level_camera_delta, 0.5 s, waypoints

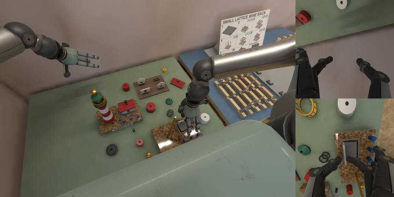R 191 638 289, 2 100 -3, 37 -4 -93, 10, tips 0 -17 144, 23 78 145, 0 11 144, -23 78 145. L -361 501 549, 4 83 56, -100 2 4, 61, tips 0 40 145, 23 -98 133, 0 -39 147, -23 -96 135. Base. Head -21 57. Camera 1532, 0 84 54, 100 0 0

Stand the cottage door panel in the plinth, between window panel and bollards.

R373481629497495499506t500498501i500524484m500505502r500523484 L499500500500500500499t500500500i500496496m500500500r500496496
